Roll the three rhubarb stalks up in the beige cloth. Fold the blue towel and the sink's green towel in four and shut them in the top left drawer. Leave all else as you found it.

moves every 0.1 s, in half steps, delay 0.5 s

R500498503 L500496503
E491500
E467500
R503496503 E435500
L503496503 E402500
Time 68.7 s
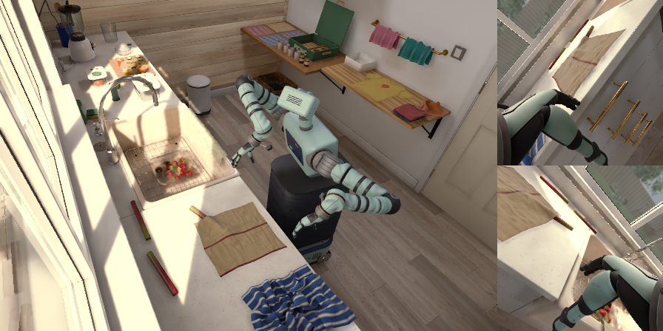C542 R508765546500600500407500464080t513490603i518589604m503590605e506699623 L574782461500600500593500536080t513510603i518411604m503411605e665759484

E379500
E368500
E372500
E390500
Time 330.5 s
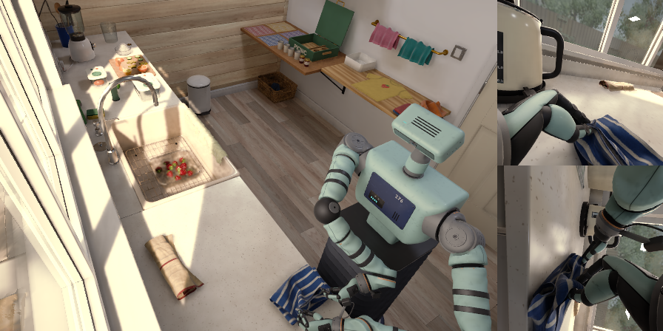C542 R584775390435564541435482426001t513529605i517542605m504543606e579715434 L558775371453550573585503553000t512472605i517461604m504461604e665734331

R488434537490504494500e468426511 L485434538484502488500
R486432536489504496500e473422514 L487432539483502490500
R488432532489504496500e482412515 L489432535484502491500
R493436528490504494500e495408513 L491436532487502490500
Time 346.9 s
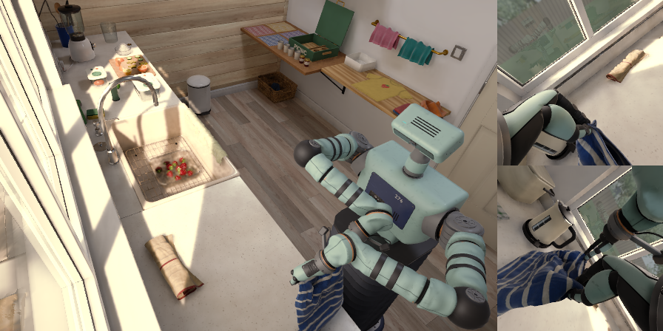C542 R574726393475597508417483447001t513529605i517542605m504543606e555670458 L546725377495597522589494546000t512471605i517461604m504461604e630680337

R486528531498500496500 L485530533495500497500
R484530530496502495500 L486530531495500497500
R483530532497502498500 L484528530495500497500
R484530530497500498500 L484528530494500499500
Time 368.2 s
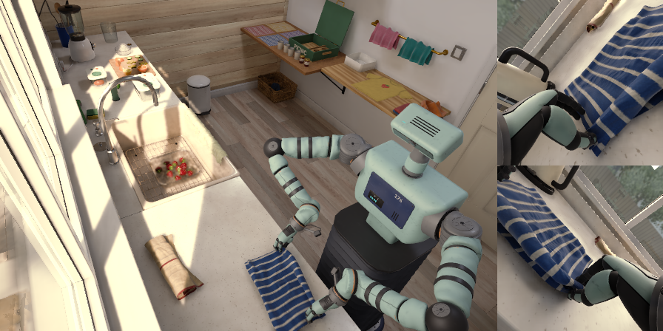C542 R547783439487599493415486450001t513529605i517542605m504543606e538712512 L572784374499600499590501544035t513485605i518437605m503437605e631699334

hold
hold
L503504499500500500500t501495500i500504500m500504500
hold
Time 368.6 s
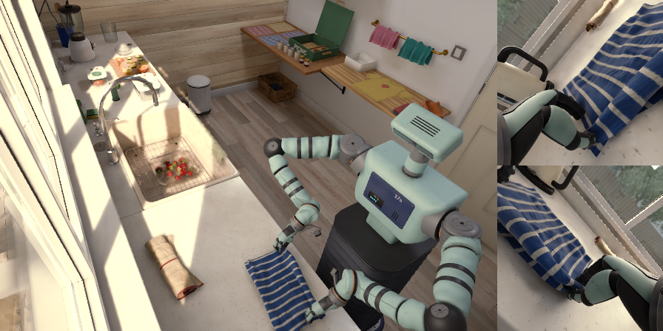C542 R547783439487599493415486450001t513529605i517542605m504543606e538712512 L572785374499600500590501544035t512484604i518437605m503437605e631699335

Li500504500m500504500
Lt500495500i500504500m500504500
Li500504500m500504500
Lt500496500i500504500m500504500
Lt500496500i500504500m500504500
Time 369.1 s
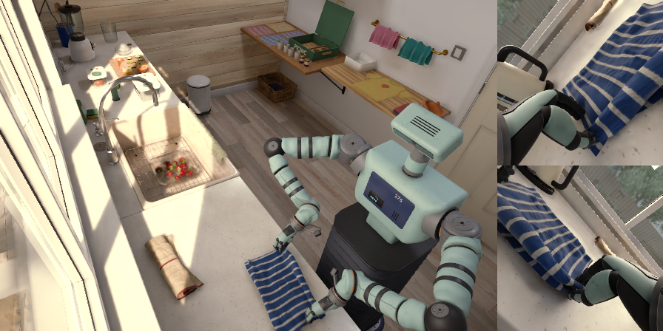C542 R547783439487599493415486450001t513529605i517542605m504543606e538712512 L573785374500600500590500544031t512483604i518439605m503439605e631699335

Lt500495500i500504500m500504500
Li500504500m500504500
Lt501495500i500504500m500504500
Lt501495500i500504500m500504500
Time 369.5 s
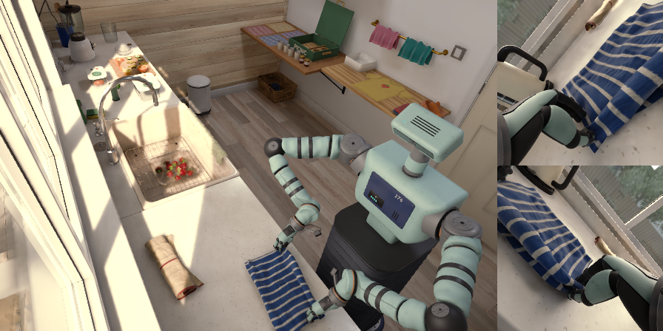C542 R547783439487599493415486450001t513529605i517542605m504543606e538712512 L573785374500600500590500544024t512481604i518444605m503444605e631699335

Lt501494500i500504500m500505500
Li500504500m500505500
Lt500494500i500505500m500505500
Lt500494500i500505500m500505500
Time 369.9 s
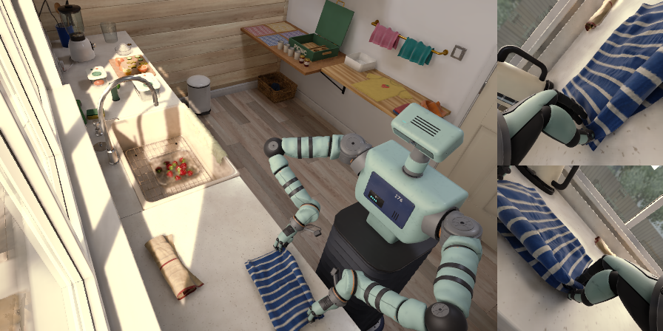C542 R547783439487599493415486450001t513529605i517542605m504543606e538712512 L573785374500600500590500544017t512478605i518448605m503448605e631699335

Lt500494500i500505500m500505500
Lt501493500i500505500m500505500
Lt501493500i500505499m500505500
Lt501497499m500503500
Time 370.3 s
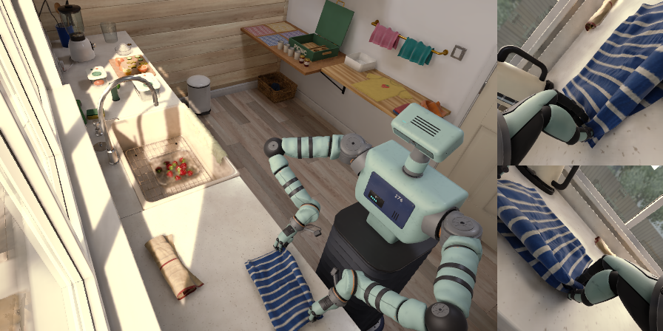C542 R547783439487599493415486450001t513529605i517542605m504543606e538712512 L573785374500600500590500544008t512474605i518453605m503454605e631699335

Lt502487496i499507497m501504498
Lt503479492i498512495m501507496
Lt503473489i498515493m501509495
hold
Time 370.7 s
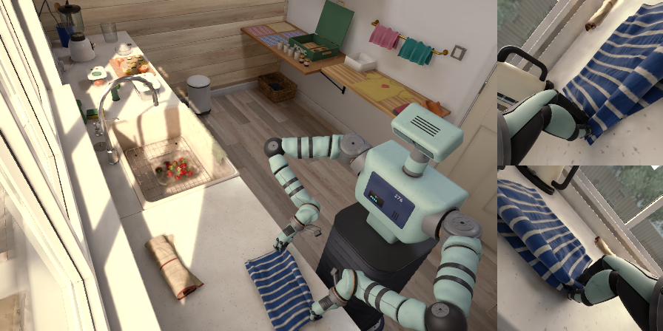C542 R547783439487599493415486450001t513529605i517542605m504543606e538712512 L573785374500600500590500544000t512471606i518457606m503459606e631699335

hold
hold
hold
hold
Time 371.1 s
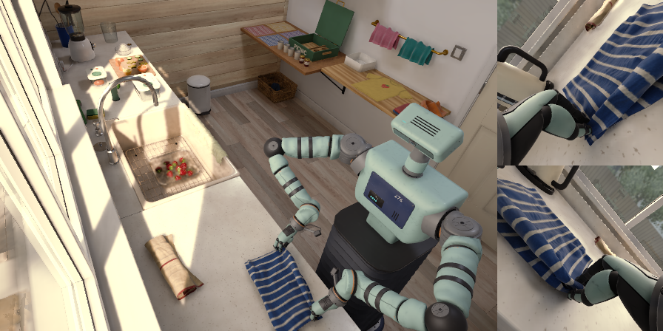C542 R547783439487599493415486450001t513529605i517542605m504543606e538712512 L572785374500600500590500544000t511470605i516459605m504460606e631699335

R500492500 L500496500500498500500
R499486497 L500486500
R499482497 L502478501500498500500
R498478499 L504470500499498502500
R497470498500500500500 L506460501498496503500
R495460497501500498500e496464500 L508454502498496503500
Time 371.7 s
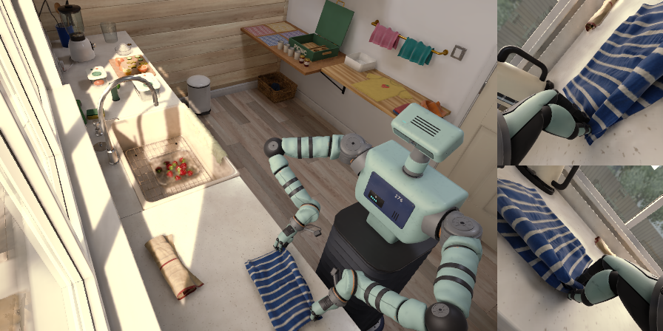C542 R547783439487599493415486450001t513529605i517542605m504543606e538712512 L573785374500600500590500544000t512469605i518459605m504460606e631699335

R492452498502500497500 L511450504497496505500
R489448496503500495500 L511448504495494509500e504468500
R490452494503500495500 L511454504495494509500
R493460496502500497500 L510462503497496505500
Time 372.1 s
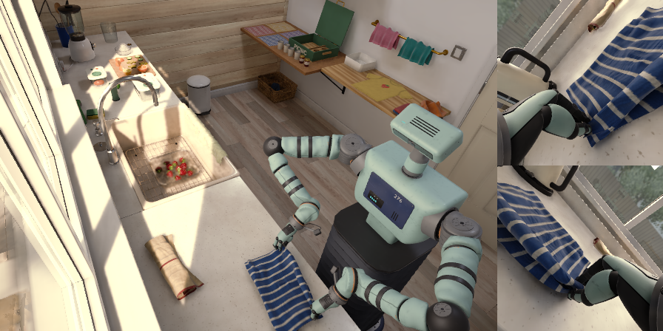C542 R546779438488599493415486450001t513529605i517542605m504543606e538709513 L572780373499600499589501546000t512469605i518459605m504460606e632695334

R497476498 L506476501498498503500
R500490500
hold
hold
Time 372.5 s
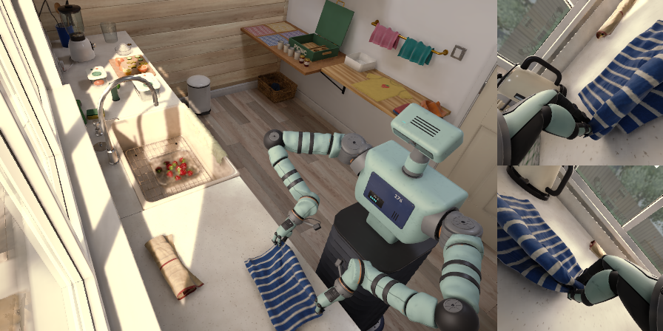C542 R544769437491599495414489450001t513529605i517542605m504543606e537699514 L574769374494600497587507549000t512469605i518459605m504460606e633689334

hold
hold
hold
R502498501
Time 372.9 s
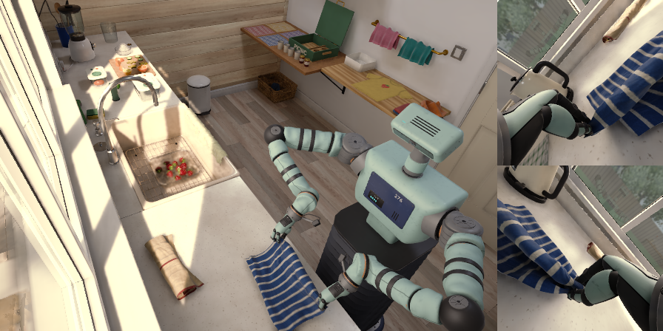C542 R543765437492600495414490450001t513529605i517542605m504543606e537697514 L575766374492600495586509550000t512469605i518459605m504460606e634687333

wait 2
R503516502 L502502501
R504534500 L501508503
R505544499 L501514503
R506550497 L502516501
R506550497e500534484 L502514501
R505546496 L501512503
R504534498500500500500 L502510504
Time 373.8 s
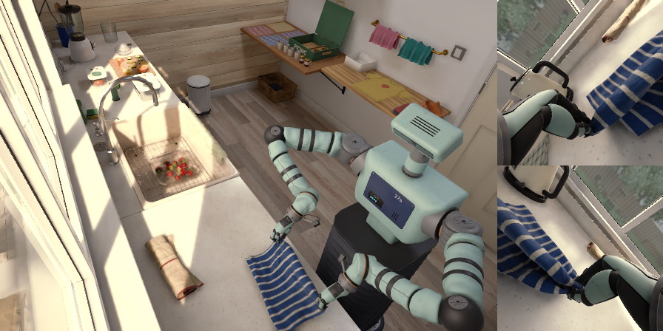C542 R543768437492600496414491450001t513529605i517542605m504543606e537700514 L575766374492600495586509550000t512469605i518459605m504460606e634688334

R504522500t502524490i499485493 L501506503
Rt501517493i500492496m500497497 L502500501
R502500501t500503498i501505500m499507500
Rt500493499i500517501m499513500
